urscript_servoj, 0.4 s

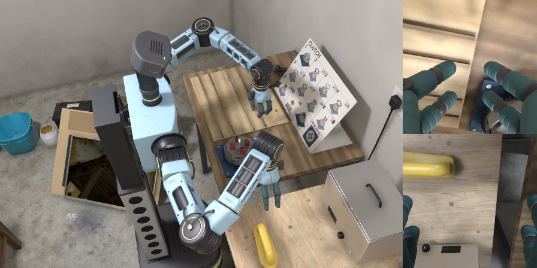R joints -6 93 33 123 -72 110 127, 340 -360 252, 0 0 -100, 0 100 0, 112, tips 19 -66 131, 19 66 131, -19 66 131, -19 -66 131. L joints 104 29 -105 94 -78 81 -16, 482 87 123, 0 -1 -100, 20 -98 1, 27, tips 18 22 131, 19 -22 131, -19 -22 131, -19 22 131. Torso joints 702. Base. Camera 70 -996 1335, 9 64 -76, 97 -23 -8
servoj([-0.0994, 1.6242, 0.5725, 2.1454, -1.2525, 1.9274, 2.2239]) # right
rq_move(0) # right
set_thumb([0.019, -0.066, 0.131]) # right
set_index([0.019, 0.066, 0.131]) # right
set_middle([-0.019, 0.066, 0.131]) # right
set_ring([-0.019, -0.066, 0.131]) # right
servoj([1.8127, 0.5063, -1.8248, 1.6445, -1.3634, 1.4172, -0.2743]) # left
rq_move(193) # left
set_thumb([0.018, 0.022, 0.131]) # left
set_index([0.019, -0.022, 0.131]) # left
set_middle([-0.019, -0.022, 0.131]) # left
set_ring([-0.019, 0.022, 0.131]) # left
set_torso([0.702])
set_base([0.000, 0.000, 0.0000])

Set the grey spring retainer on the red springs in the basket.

servoj([1.7671, 0.6310, -1.8238, 1.3637, -1.3893, 1.4686, -0.8945]) # left
set_base([0.000, 0.000, 0.0001])
